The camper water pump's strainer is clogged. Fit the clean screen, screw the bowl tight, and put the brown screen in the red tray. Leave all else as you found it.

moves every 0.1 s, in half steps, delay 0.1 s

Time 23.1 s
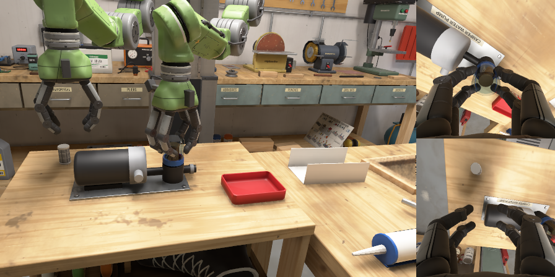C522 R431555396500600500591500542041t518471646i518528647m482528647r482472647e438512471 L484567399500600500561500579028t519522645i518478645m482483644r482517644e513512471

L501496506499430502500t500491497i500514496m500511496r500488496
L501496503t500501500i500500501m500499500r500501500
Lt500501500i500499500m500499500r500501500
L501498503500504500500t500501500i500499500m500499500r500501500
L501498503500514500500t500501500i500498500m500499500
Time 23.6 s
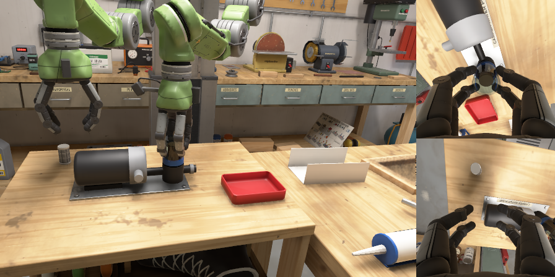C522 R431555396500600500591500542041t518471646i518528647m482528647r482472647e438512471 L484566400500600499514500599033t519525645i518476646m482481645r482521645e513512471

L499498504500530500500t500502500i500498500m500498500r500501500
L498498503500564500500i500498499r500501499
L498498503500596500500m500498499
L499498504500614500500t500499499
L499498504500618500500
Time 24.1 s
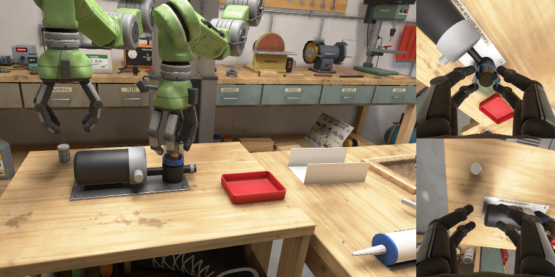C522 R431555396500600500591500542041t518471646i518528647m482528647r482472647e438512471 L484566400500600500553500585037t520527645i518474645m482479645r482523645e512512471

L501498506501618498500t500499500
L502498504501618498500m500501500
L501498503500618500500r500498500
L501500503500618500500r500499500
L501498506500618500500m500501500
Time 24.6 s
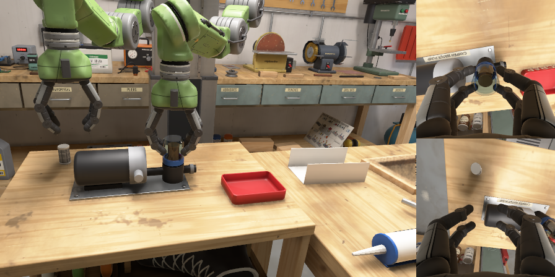C522 R431555396500600500591500542041t518471646i518528647m482528647r482472647e438512471 L483566400500600500600500497036t520526645i518473645m482478644r482523644e512511471

L503498507500618500500
L502498504500618500500
L503498502500618500500m500502500
L502498504500618500500r500499500
L504498505500618500500
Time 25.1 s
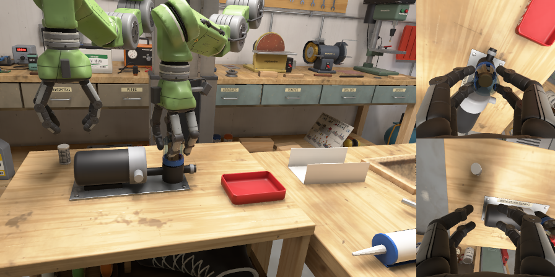C522 R431555396500600500591500542041t518471646i518528647m482528647r482472647e438512471 L483566400500600500548500412036t520526645i518473645m482478644r482523645e512509472

L505498503500618500500m500502500
L506498502500620500500
L504498501500620500500
L504498501500618500500
L504498501497618501500r500499500
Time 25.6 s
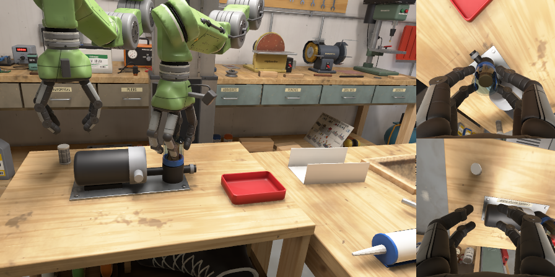C522 R431555396500600500591500542041t518471646i518528647m482528647r482472647e438512471 L483566400500600501448501415036t520526645i518473645m482479645r482522645e512506471

L504498501497618501500
L504496501500618500500
L503496499500614500500t499500502i500500502m500497502r500503502
L503498499500588500500t499498502i500502502
L502498501500558500500t499497501i500503501m500497501r500503501
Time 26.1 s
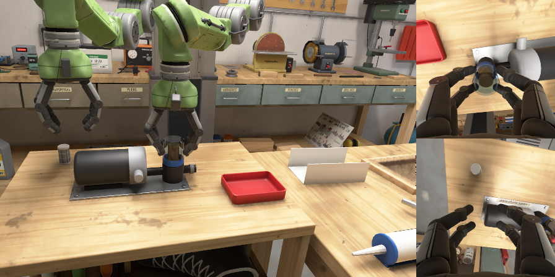C522 R431555396500600500591500542041t518471646i518528647m482528647r482472647e438512471 L483566400500600500400500501037t519526646i518473646m482479645r482523645e512504472

L502498501500530500500t500495500i500505500
L501496503499512502500t500499500i500505500m500499500
Lt500501500i500505500
Lt500499500i500501500
Lt500487496i500516494m500516495r500484495
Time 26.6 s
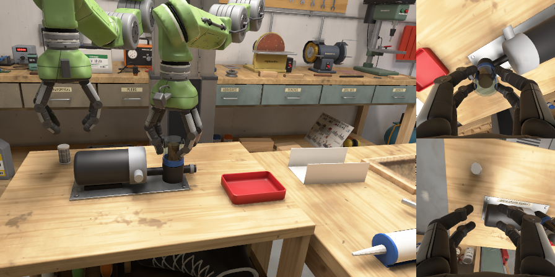C522 R431555396500600500591500542041t518471646i518528647m482528647r482472647e438512471 L483566400500600500404500529030t519523647i518477647m482475646r482526646e513503472

Lt500480493i500526489m500526491r500474491
Lt500480492i500528488m500526490r500475490
Lt499478490i500531485m500529487r500471488
Lt499475488i500535481m500534483r500467484
hold
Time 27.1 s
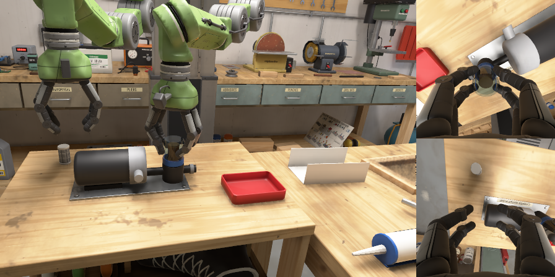C522 R431555396500600500591500542041t518471646i518528647m482528647r482472647e438512471 L483567400500600500404500528023t519519646i518480646m482479645r482521645e513503472

hold
Re499502497 L502496504500454500500e499490497
L502496504500410500500
L502496504498388499500t499474487i500537480m500535481r500465482
L502496504498386499500t499471485i500541476m500539478r500461479
L502496504500384500500t499468482i500544471m500543473r500457474
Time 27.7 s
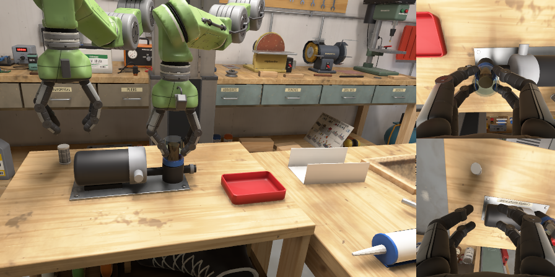C522 R431555396500600500591500542041t518471646i518528647m482528647r482472647e438513471 L483566400500600500405500469023t519519646i518480646m482480645r482521645e513503472

L502496504500384500500t499467481i500546470m500545472r500456473
L502496504500384500500
L503496502498386499500m500544472
L503496502498386499500
L503496502498386499500
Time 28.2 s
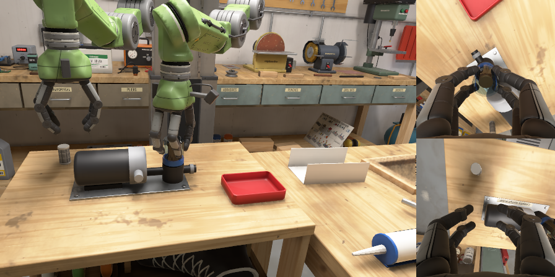C522 R431555396500600500591500542041t518471646i518528647m482528647r482472647e438513471 L483566400500600500476500403022t520518645i518481646m482481645r482521645e513506472

L503496502500384500500
L503496502500384500500
L503496502500384500500
L502496504498386499500
L502496504498386499500
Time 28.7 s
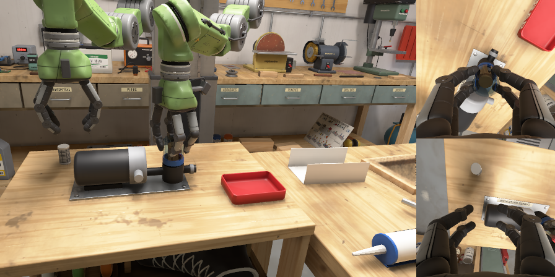C522 R431555396500600500591500542041t518471646i518528647m482528647r482472647e438513471 L483566400500600500570501429022t520518645i518481646m482480645r482521645e513509472

L502496504500386500500
L502496504500384500500
L502496504500384500500
L502496504500384500500
L502496504500386500500
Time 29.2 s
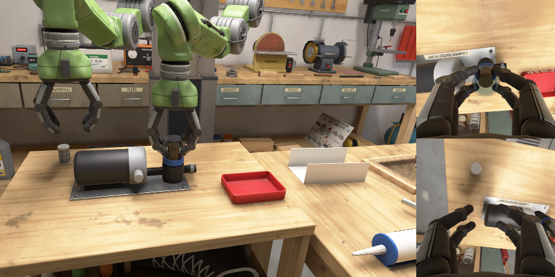C522 R431555396500600500591500542041t518471646i518528647m482528647r482472647e438513471 L483566400500600500598500522022t520518645i518481646m482480645r482521645e513511472

L502496504500386500500
L502496504500386500500
L502496504500384500500
L502496504500392500500t498475488i501537480m501535481r501465482
L502496504500432500500t499491497i500514496m500513496r500487496
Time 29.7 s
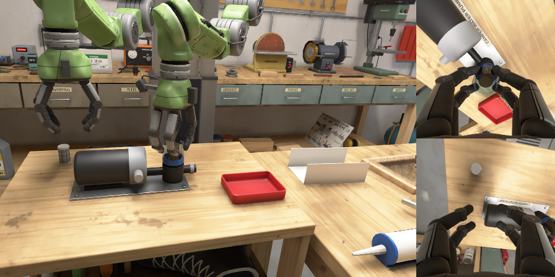C522 R431555396500600500591500542041t518471646i518528647m482528647r482472647e438513471 L483566400500600500534500594022t520518645i518481646m482480645r482521645e512512472

Lt500501500i500500501m500500501r500500501
Lt500501500i500499500m500499500r500501500
L502498504500502500500t500501499i500499499m500499499r500501499
L502498504500514500500t500501499i500499499m500499499r500501499
L502498504500530500500t499506500i500495500m500495500r500505500
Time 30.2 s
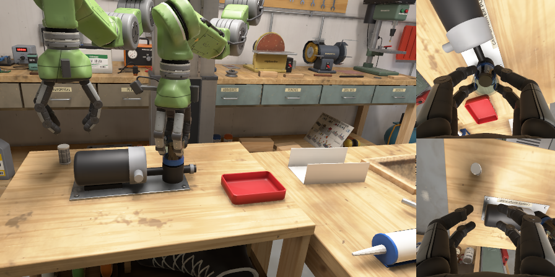C522 R431555396500600500591500542041t518471646i518528647m482528647r482472647e438513471 L483566400500600500515500599029t520521645i518477646m482477646r482524645e512512472

L502498504500564500500t499508501i500494500m500494501r500506501
L502498504500596500500t499506501i500494500m500494501
L503498502500614500500i500497500m500497501r500501501
L502498504500618500500m500499500
L501498503500618500500t499500500i500501500
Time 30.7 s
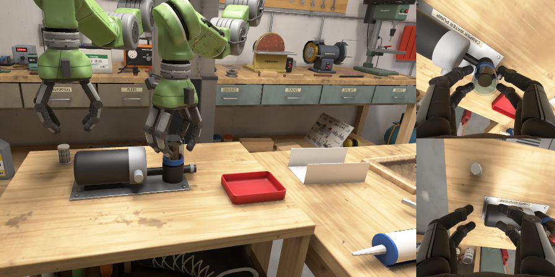C522 R431555396500600500591500542041t518471646i518528647m482528647r482472647e438513471 L484566400500600500576500564043t519529646i518470646m482471647r482529646e512511472

L501500503501618498500
L502498501501620498500
L502498504500618500500
L502498504500618500500
L502498504500618500500
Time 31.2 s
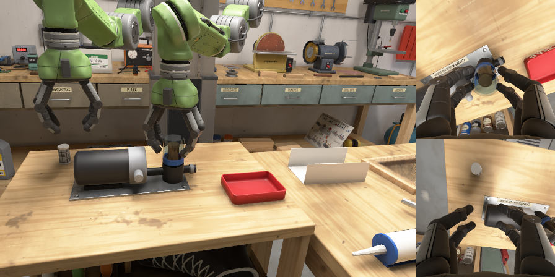C522 R431555396500600500591500542041t518471646i518528647m482528647r482472647e438513471 L483566400500600500594500466042t518529646i518471646m482471646r482528647e512510472

L501496503500618500500r500501500
L502498504500618500500
L501498503500618500500
L501498503500618500500
L502498504500618500500
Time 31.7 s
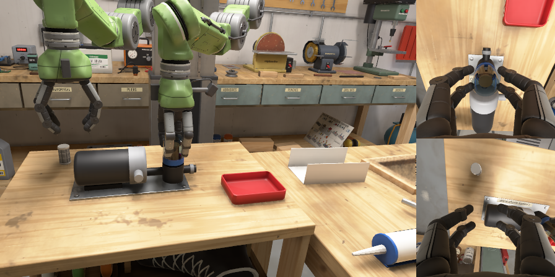C522 R431555396500600500591500542041t518471646i518528647m482528647r482472647e438513471 L483566400500600500518500402042t518529646i518471646m482471646r482529647e512508472

L503498502500618500500
L503498502500618500500
L501498503500618500500
L501498503500618500500
L501498503500618500500
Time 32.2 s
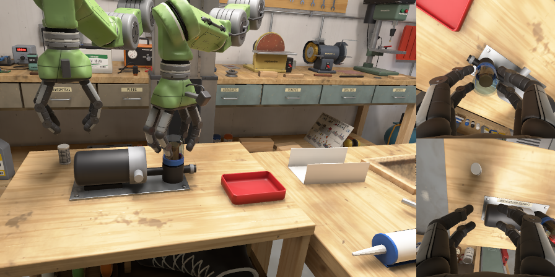C522 R431555396500600500591500542041t518471646i518528647m482528647r482472647e438513471 L483566400500600500424500435042t518529646i518471646m482471646r482529647e513505472

L502498504500618500500
L502498504500612500500t500498500i500503500m500503500r500497500
L502498504500588500500t500496500i500505500m500505500r500495500
L502498504499558502500t500496500r500495500
L502498504499530502500t500496500i500505500m500505500r500495500
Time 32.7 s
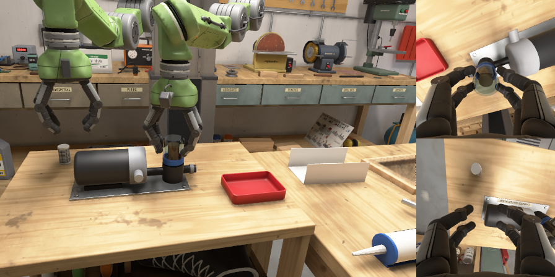C522 R431555396500600500591500542041t518471646i518528647m482528647r482472647e438513471 L483566400501600500402501520036t518526646i518475646m482474646r482526647e512502472

L502498501500512500500t500496500i500505500m500505500r500495500
Lt500501500i500505500m500505500r500495500
Lt500494498i500509497m500509497r500491497
L502498504t500481493i500527488m500527488r500472488
Lt500473488i500536481m500536481r500463480
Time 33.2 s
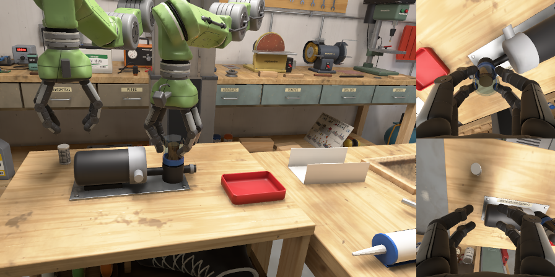C522 R431555396500600500591500542041t518471646i518528647m482528647r482472647e438513471 L483566400500600500404500529028t518523646i518479646m482479646r482522647e512502472

Lm500534483r500464482
Lt499477490i500534483
Lr500466483
hold
L501494503
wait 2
L501492503500454500500
L501492503500410500500
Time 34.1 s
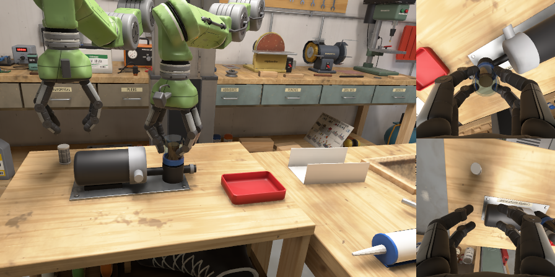C522 R431555396500600500591500542041t518471646i518528647m482528647r482472647e438513471 L483566400500600500404500526025t519521645i518480646m482480645r482520646e512502472

L501492503499388502500t499476489i500536481m500535481r500464481
L502492504497386501500t499473487i500540477m500539477r500460477
L501492503500384500500t499470484i500544472m500543473r500456472
L501492503500384500500t499468483i500545471m500544471r500454470
L501492503500384500500
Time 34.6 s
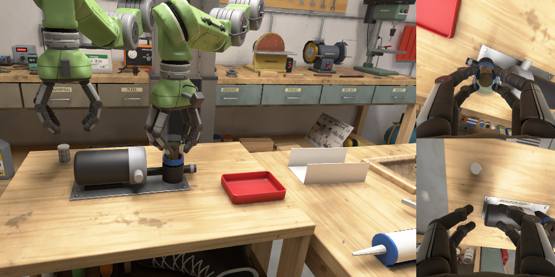C522 R431555396500600500591500542041t518471646i518528647m482528647r482472647e438513471 L483566400500600501425501434024t519520645i518480645m482481645r482520645e513505472

L501492503498386499500
L502492501498386499500
L503492502497384501500
L503492502499384502500
L503492502500384500500
